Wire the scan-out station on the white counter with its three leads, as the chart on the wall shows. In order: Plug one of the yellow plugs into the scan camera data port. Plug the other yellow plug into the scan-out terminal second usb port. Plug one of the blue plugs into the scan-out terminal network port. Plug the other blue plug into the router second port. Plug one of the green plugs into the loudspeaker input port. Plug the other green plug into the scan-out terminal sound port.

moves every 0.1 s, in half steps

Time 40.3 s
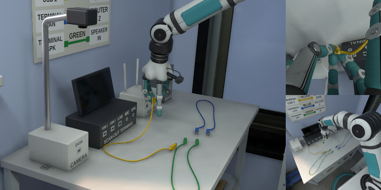C517 R513603563498597524401495512002t500491646i596468642m506509646r496505644l411471645e598494514

R467512415526444472500t500508495r503497498
R465510414529446471500m494490494
R465510414531446472500t501509494m494490493r504496497
R465512414532446475500
R465512414533446476500t501509495m493489493
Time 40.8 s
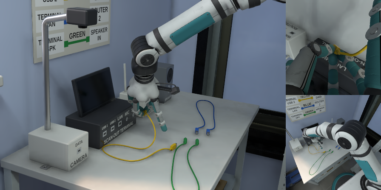C517 R503606539503586551411525463001t500491645i596468642m506509646r496504644l411471645e588499498

R466512412536446475500t501509495
R466512412538448476500
R466514412538448479500
R467514410540448480500
R467514410544450482500
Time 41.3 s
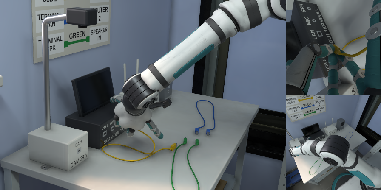C517 R492609516487563577446561441001t500491646i596468642m506509646r496504644l411471645e581509480

R466514409544450485500
R465516407544450485500
R466516405547450488500
R464518413545454492500
R460518427538462495500
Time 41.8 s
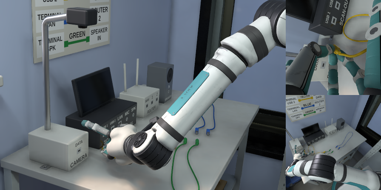C517 R481613490456531584482589458001t500491646i596468642m506509646r496504644l411471645e577523463

R460520450530472497500
R462522477519482500500
R470518496509490501500
R480512507
R490506508t501507496m494490493r503498498
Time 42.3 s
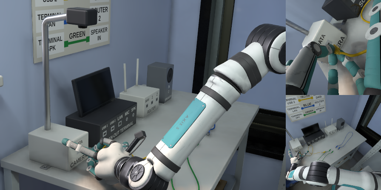C517 R470619483444518580489595470001t500491646i596468642m506509646r496504644l411471645e574535460

Rt501505497m495491494r502499499
Rt501505497
Rt501505497
Rt501506497
hold
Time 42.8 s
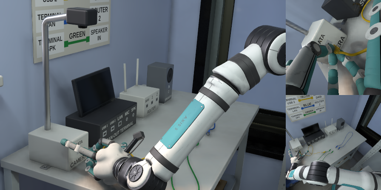C517 R470619484443519580489595470001t500490646i596468642m506509646r496504644l411471645e574536460

hold
hold
R503498502
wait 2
R502496501t501506497r501499499
hold
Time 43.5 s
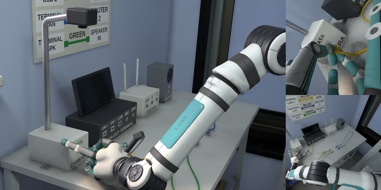C517 R470619484443519580489595470001t500490646i597468642m506509646r496504644l411471645e573535460

R495496504498498499500
R490498508498494499500
R487498511498492499500
R488496509497492498500
R486496508496494500500
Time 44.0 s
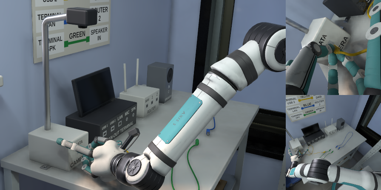C517 R466619486439521577492594467002t500490646i597468642m506509646r496504644l411471645e573534462

R486496508496494500500
hold
R501496503500498500500
Rt501506497m495490494r501499500
Rt501506496
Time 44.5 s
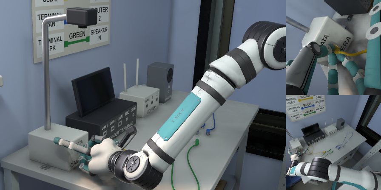C517 R464619487438522575493594466002t500490646i597468642m506509646r496504644l411471645e573534464

Rt501507496m495490493r501499499
R500496500t501507496
Rt501507496
R499496502t501507496
R499496502t501507496
